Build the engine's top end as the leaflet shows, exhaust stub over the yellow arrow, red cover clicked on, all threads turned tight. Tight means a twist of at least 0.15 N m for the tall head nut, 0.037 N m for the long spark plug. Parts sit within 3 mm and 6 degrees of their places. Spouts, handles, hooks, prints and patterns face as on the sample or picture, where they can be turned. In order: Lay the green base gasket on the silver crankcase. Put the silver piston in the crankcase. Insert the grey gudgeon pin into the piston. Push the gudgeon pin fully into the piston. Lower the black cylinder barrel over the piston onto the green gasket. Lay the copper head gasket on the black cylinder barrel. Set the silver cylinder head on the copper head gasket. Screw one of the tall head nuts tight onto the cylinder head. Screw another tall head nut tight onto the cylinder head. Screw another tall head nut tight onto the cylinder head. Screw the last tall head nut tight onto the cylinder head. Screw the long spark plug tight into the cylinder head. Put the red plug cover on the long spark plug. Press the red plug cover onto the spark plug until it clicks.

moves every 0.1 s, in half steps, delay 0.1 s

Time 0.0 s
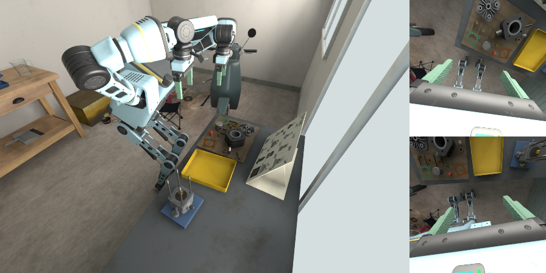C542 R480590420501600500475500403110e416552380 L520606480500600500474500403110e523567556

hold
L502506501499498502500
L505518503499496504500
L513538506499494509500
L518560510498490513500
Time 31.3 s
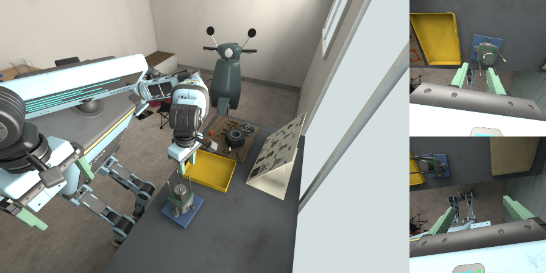C542 R429590300501600500469500405110e363552265 L490626355496600503439500421030e488586430

L572540576513528509500e512522540
L571548573513526509500e505504535
L570548572513526506500e504504534
L570548572511526505500e506516531
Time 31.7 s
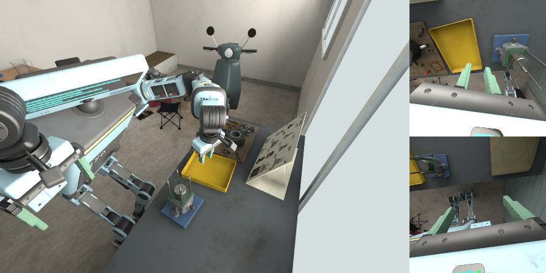C542 R429590300501600500469500405110e363552265 L503634369491599513426502433029e489589436

L570550572510524507500
L570550572512524508500
L568550571513526506500
L568550571511526505500
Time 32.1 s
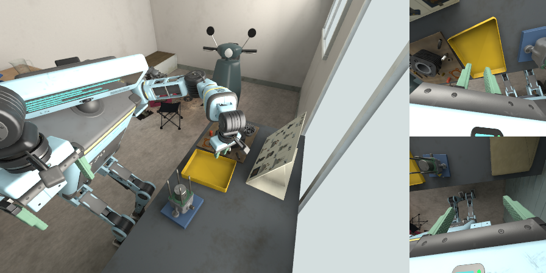C542 R429590300501600500469500405110e363552265 L520646386489597524413502450029e491595442

L570550572510526507500
L569552569512526508500e502526497
L566554567513528506500e503522488
L557556556511526505500
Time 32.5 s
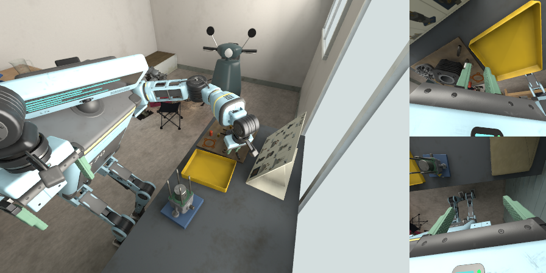C542 R429590300501600500469500405110e363552265 L533655400489594532406501465029e492600443

L546554546509522504500
L529546529506514502500
L514530512504508498500
L505516503503504499500
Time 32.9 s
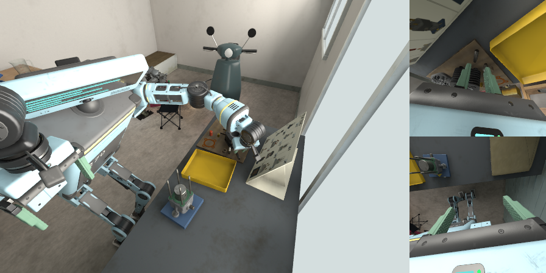C542 R429590300501600500469500405110e363552265 L544667410492591540402500481029e492607440

hold
hold
hold
L503510499500496500488
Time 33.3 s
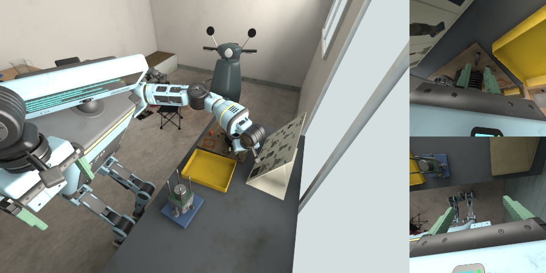C542 R429590300501600500469500405110e363552265 L544669410492591541402500482029e492607439

L503522499500492500500
L503536499500490500500
L503542499499492497500
L501536498
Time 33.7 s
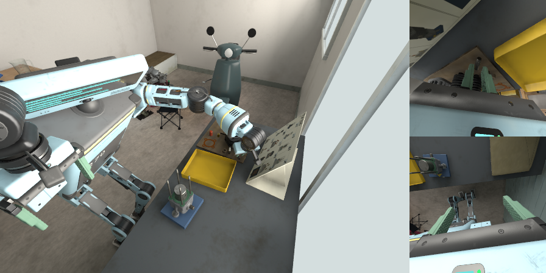C542 R429590300501600500469500405110e363552265 L545674410490591541403500476017e492610437

L500524500
L500512500
hold
hold
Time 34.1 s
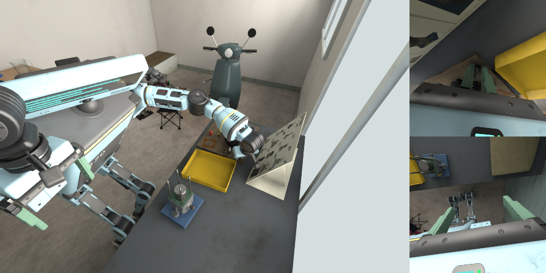C542 R429590300501600500469500405110e363552265 L545679410490591541403501476017e492614437

L500500500500500500483
hold
hold
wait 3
L500486500
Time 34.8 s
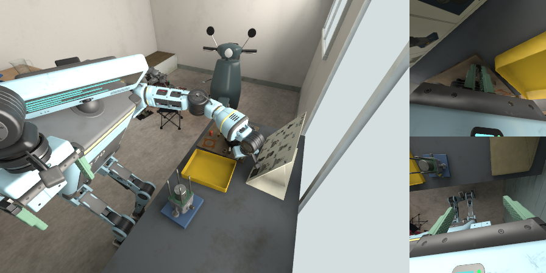C542 R429590300501600500469500405110e363552265 L545679410490591541403501476011e492614437

L500470500500502500500
L503450499500514500500e502462511
L500438500502526501500
L493434495500534500500
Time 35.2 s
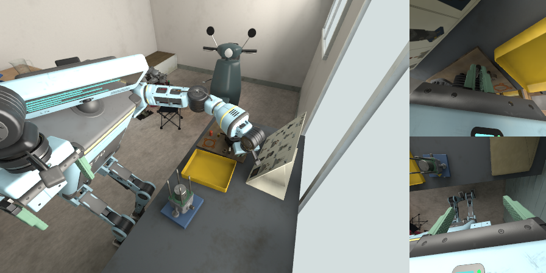C542 R429590300501600500469500405110e363552265 L545671410493591541402501482011e492610438

L483440493499536502500
L473450489499538502500
L467460485500538500500
L462470484502538501500
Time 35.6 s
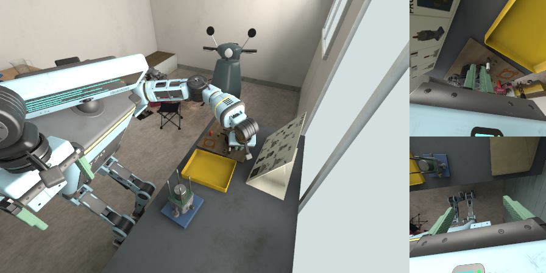C542 R429590300501600500469500405110e363552265 L541659408505591541401501510011e492601446

L461476483502536501500
L458480481500536500500e494474523
L451484479500538500500
L445486477499538502500
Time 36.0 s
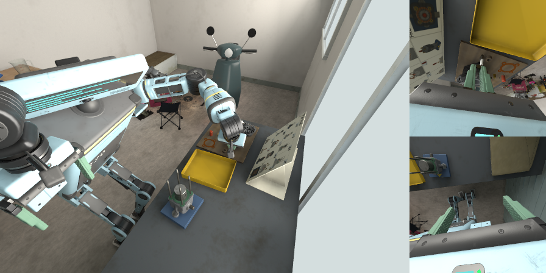C542 R429590300501600500469500405110e363552265 L532654404517591539407501537011e491595452

L442488475499538502500
L439490473500538500500
L437490472500538500500
L439490473500538500500
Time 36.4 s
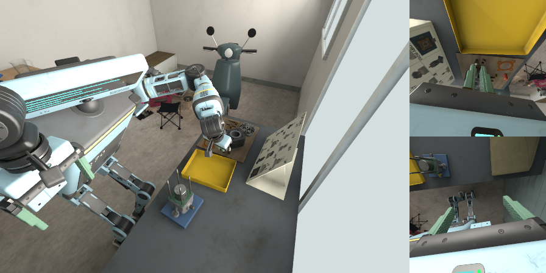C542 R429590300501600500469500405110e363552265 L517651398528591532424501565011e490592457

L439490473502538501500
L437490472502538501500e496480495
L438490470499536502500
L437490472499538502500
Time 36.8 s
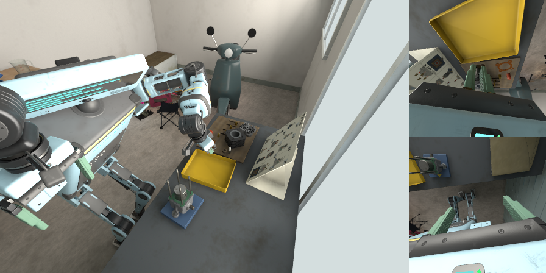C542 R429590300501600500469500405110e363552265 L505650393535590524443500582011e489589456

L437490472500538500500
L438490470500538500500
L439492465500538500500
L440494464502538501500
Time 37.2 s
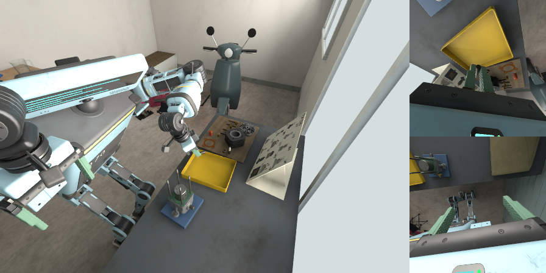C542 R429590300501600500469500405110e363552265 L492648387541590513468501595011e489587454

L444496462502538501500
L445498460500538500500
L444500457499538502500e498490464
L447502454499538502500
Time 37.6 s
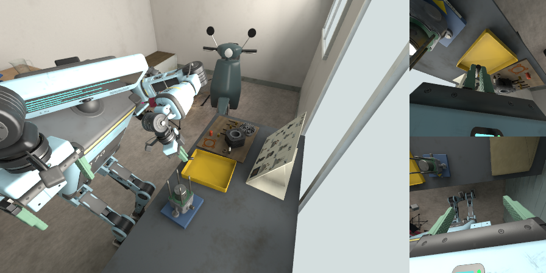C542 R429590300501600500469500405110e363552265 L479647378543590502496500600011e489585447

L448504452500538500500
L450506449500538500500
L451508447500538500500
L455510445500538500500
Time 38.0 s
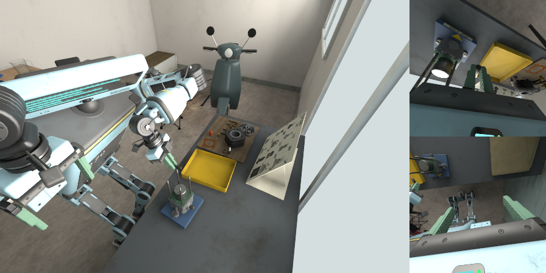C542 R429590300501600500469500405110e363552265 L468648368541590490525500597011e488585438

L461512444500538500500
L478516447499532502500
L498518450499524502500e496512473
L513516463500512500500
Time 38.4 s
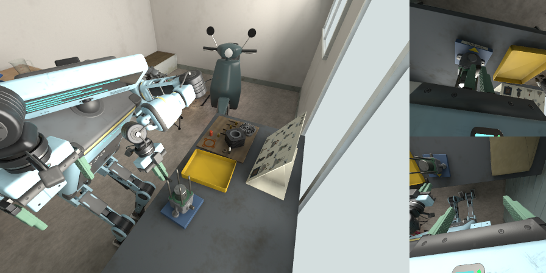C542 R429590300501600500469500405110e363552265 L462652355537591479550500587011e488588427

L519512476498504499500
L514508490
L507502497
hold
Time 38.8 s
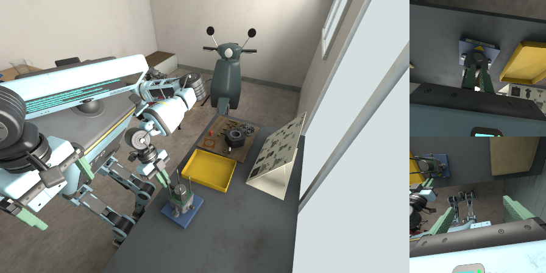C542 R429590300501600500469500405110e363552265 L465653352537590478552500586011e488589426

hold
L504500498
L511500495
L513500495
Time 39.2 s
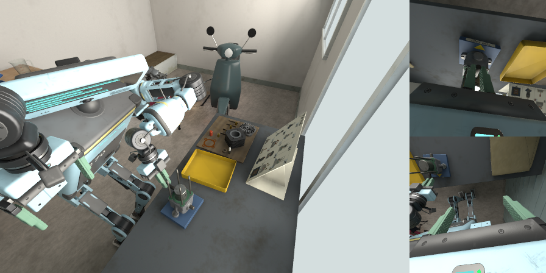C542 R429590300501600500469500405110e363552265 L465653351537590478551500586011e488589426

L511500495
L509500494
L509500494
L509500494
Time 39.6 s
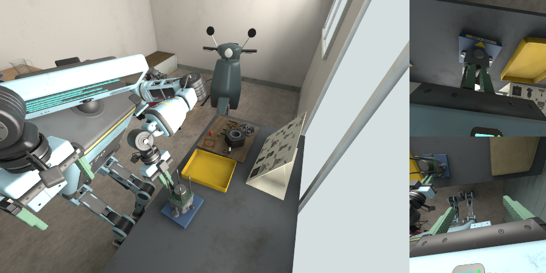C542 R429590300501600500469500405110e363552265 L468653350537590478551500586011e488589426

L511500495
L512498493
L512498493
L512500493
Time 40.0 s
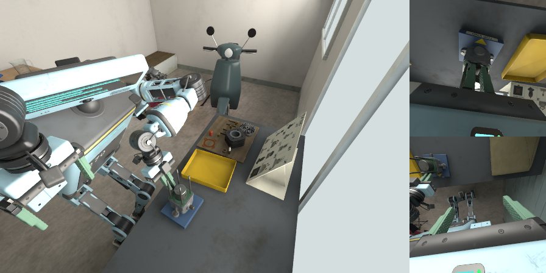C542 R429590300501600500469500405110e363552265 L470653349537590478551500586011e488590426

L509500494
L505500496
hold
hold
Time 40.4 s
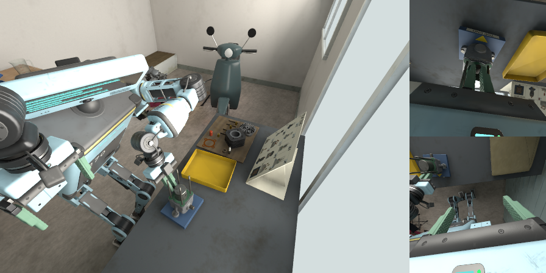C542 R429590300501600500469500405110e363552265 L471653348537590478551500586011e488590426

L500500500500500500510
L500500500500500500505
hold
hold
L499500502
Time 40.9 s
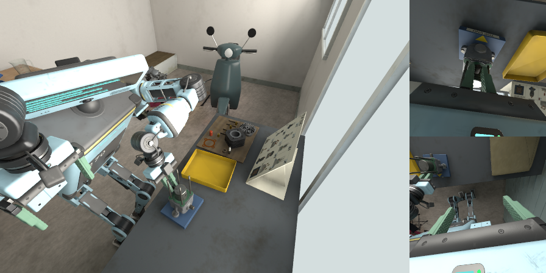C542 R429590300501600500469500405110e363552265 L471653348537590478551500586016e488590426

L491502506
L482504512
L477504513
L478504514
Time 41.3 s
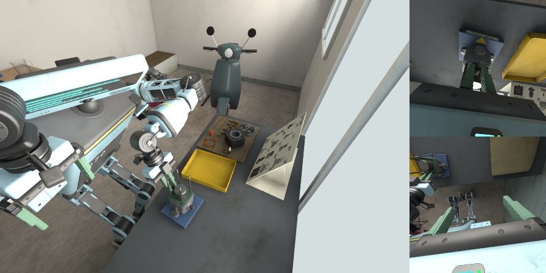C542 R429590300501600500469500405110e363552265 L470654349537590478551500586016e488590426

L487504508
L495502504
hold
L500500500500502500484
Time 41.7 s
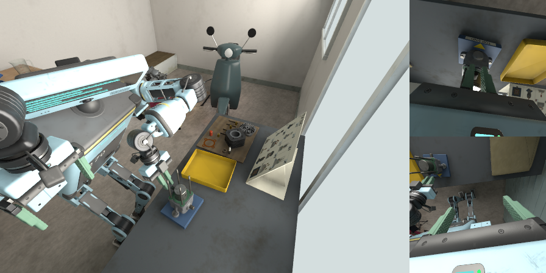C542 R429590300501600500469500405110e363552265 L467654351537590478551500586016e488590426

hold
hold
hold
L501500498
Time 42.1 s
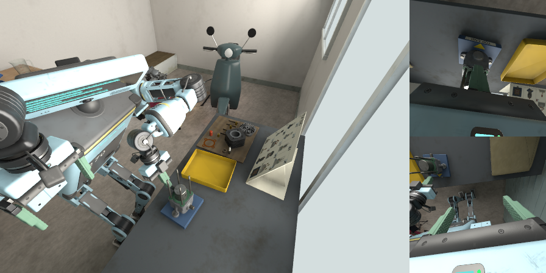C542 R429590300501600500469500405110e363552265 L467654351537590478552500585000e488590427

L505500496
L509500494
L513500492
L516500491
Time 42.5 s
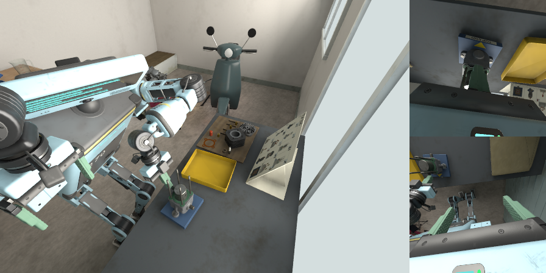C542 R429590300501600500469500405110e363552265 L468654350537590478552500585000e488591426

L516500491
L516500491
L513500492
L509500494
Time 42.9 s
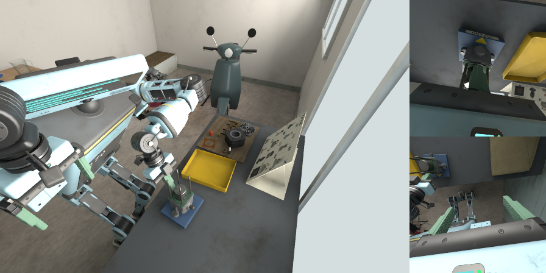C542 R429590300501600500469500405110e363552265 L471654348537590478552500585000e488591426

hold
hold
hold
L490496508
L482492519502498501500e499482509
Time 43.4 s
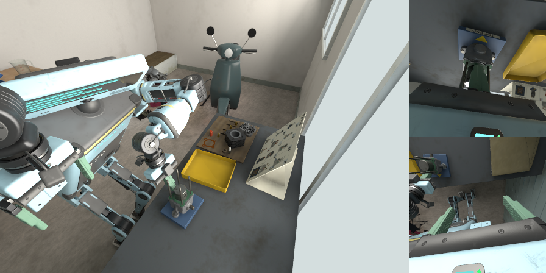C542 R429590300501600500469500405110e363552265 L472654347537590478552500585000e488591426

L494484544501492503500e504482537
L514478568501488506500e508488566
L541476581502484508500e509490593
L563478584502480511500
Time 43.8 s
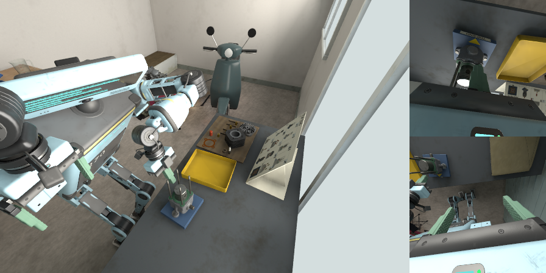C542 R429590300501600500469501405110e363552265 L471651356536591480548501588000e489588434

L573480584502480511500
L573480584503480509500
L572480583503480509500
L573480584502480511500
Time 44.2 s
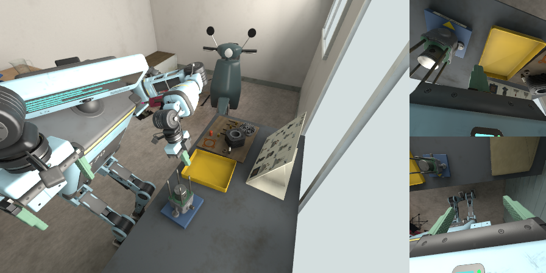C542 R429590300501600500469501405110e363552265 L486646374531594486535503594000e489589456

L575480582502480511500e478502582
L575480582503480509500e477500569
L573480581502480508500e477506562
L572480583502480508500e477506555
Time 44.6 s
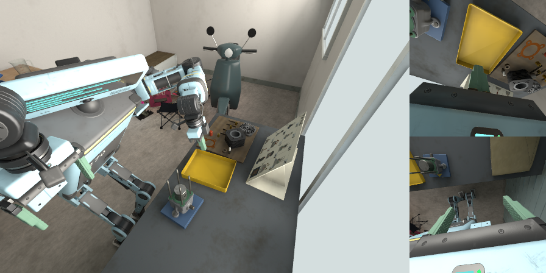C542 R429590300501600500469501405110e363552265 L504641394525597492518504598000e483590478

L572480583503480509500e480504544
L573478581503480509500e482504536
L575480582503480509500e485504529
L572482583503480509500e489502519
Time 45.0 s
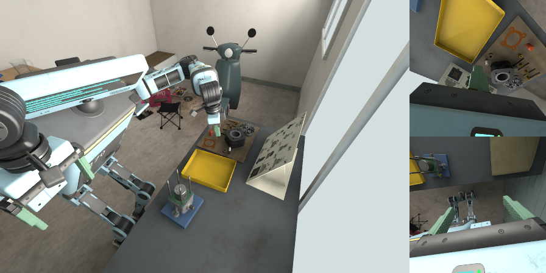C542 R429590300501600500469500405110e363552265 L518637410519598496505503600000e480591484

L572486583502478511500e495504511
L571498580502476511540e501506503
L564528573502474511540e503512499
L555558562501472513540
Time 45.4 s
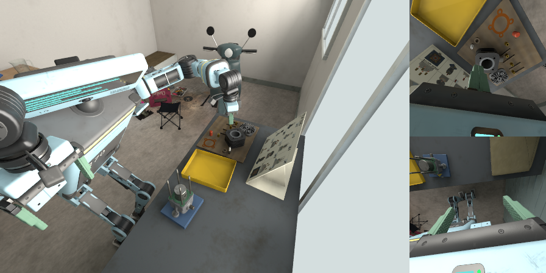C542 R429590300501600500469500405110e362551265 L533635428511599499488502599006e479592487

L535580541499474512540
L518584520499478509540
L506566509498486506540
L502542501499492502540
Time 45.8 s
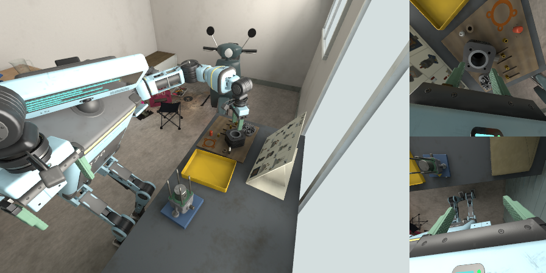C542 R429590300501600500469500405110e363552265 L541650437502600500470500595064e481599486

L498520499500496500500
hold
hold
hold
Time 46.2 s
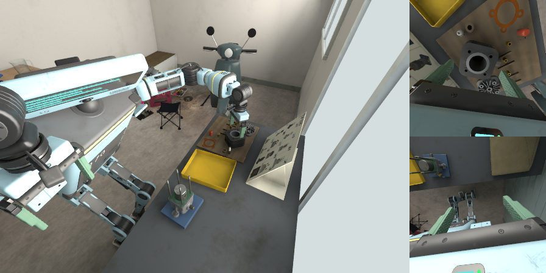C542 R429590300501600500469500405110e363552265 L541656437501600500466500594104e481601486

L500508500
L500520500
L500534500e499504502
L500542500
L500542500
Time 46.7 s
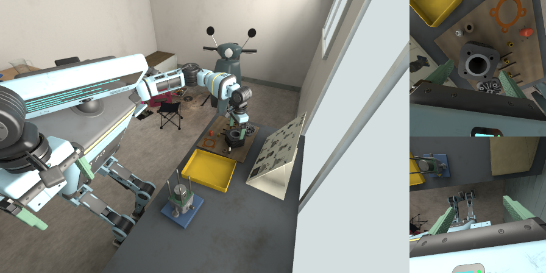C542 R429590300501600500469500405110e363552265 L541661437501600500466500594104e481603486

L500540500
L500532500
L500520500
L500510500
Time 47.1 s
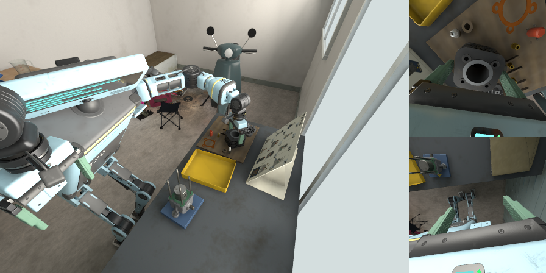C542 R429590300501600500469500405110e363552265 L541668437500600500466500594104e482606486

hold
hold
L500500500500500500476
hold
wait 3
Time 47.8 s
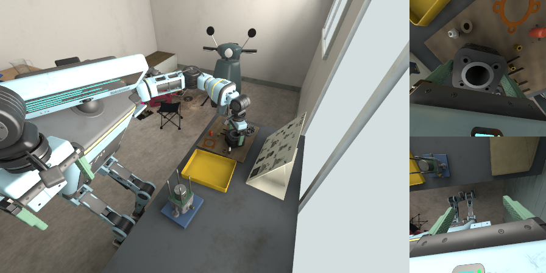C542 R429590300501600500469500405110e363552265 L541669437501600500466500594104e482606486

hold
hold
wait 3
L500486500
L500468500
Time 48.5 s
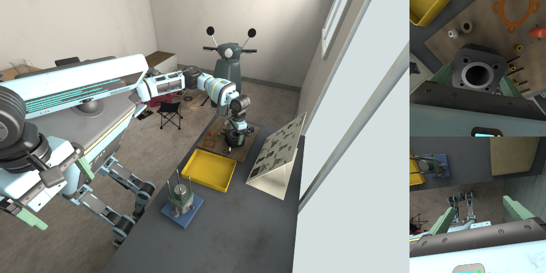C542 R429590300501600500469500405110e363552265 L541669437500600500466500594093e482606486

L499436497500496500500
L494410491500490500500
L484392474498486499500e497454493
L473396455498486499500e502454487
